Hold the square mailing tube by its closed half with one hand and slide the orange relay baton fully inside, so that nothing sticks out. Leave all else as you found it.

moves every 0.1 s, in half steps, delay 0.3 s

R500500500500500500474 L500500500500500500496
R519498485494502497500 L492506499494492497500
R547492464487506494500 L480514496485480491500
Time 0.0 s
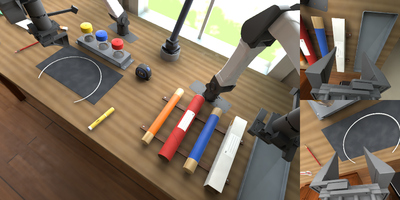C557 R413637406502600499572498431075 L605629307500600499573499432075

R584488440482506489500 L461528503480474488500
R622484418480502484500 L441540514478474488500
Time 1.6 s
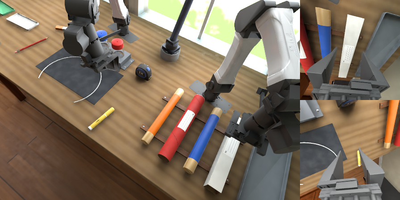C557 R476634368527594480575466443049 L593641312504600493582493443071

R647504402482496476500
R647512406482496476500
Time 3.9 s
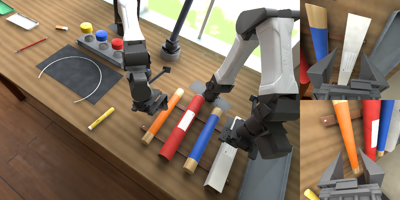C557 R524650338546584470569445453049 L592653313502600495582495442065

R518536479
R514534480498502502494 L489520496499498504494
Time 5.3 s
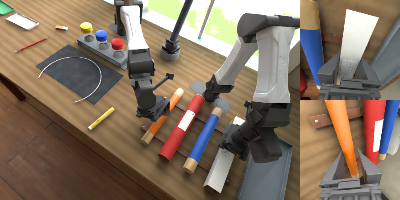C557 R527655335545584469570445453042 L592659311503600493582494443044

R506546499
hold
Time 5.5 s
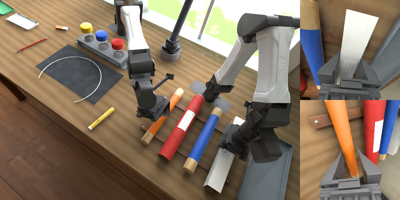C557 R527655335545584469570445453042 L592659311503600493582494443044

hold
hold
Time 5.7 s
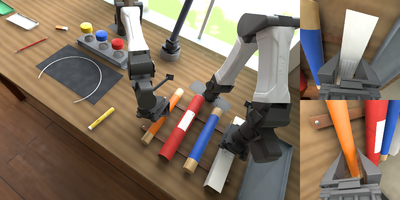C557 R527656335545584470570446453042 L592659311503600493582494443044

hold
R506540503505502505494
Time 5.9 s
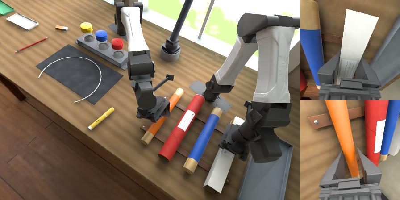C557 R527656335545584469570445453042 L592659311503600493582494443044

hold
R506540503506502503494
hold
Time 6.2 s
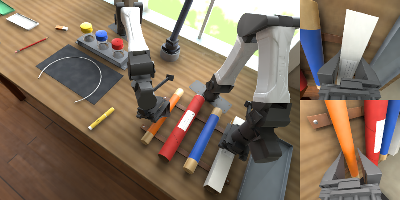C557 R527656335545584469569445453042 L592659311503600493582494443044

R506538503506502503494
hold
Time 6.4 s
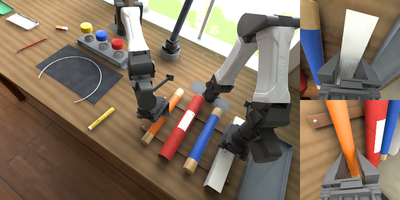C557 R527656335545584469570445453036 L592659311503600493582494443044

hold
hold
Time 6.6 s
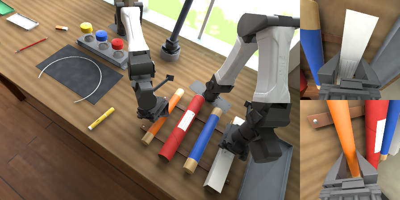C557 R527656335544584469570446453031 L592659311503600493582494443044

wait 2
R486500520508498499500 L487478516505498507500
R467458535509496497500 L486442522507498505500
R444416539507500497500 L477406514503502507500
R429376542503506496500 L467378502495510505500
R408364536500522500500 L454386498493522505500
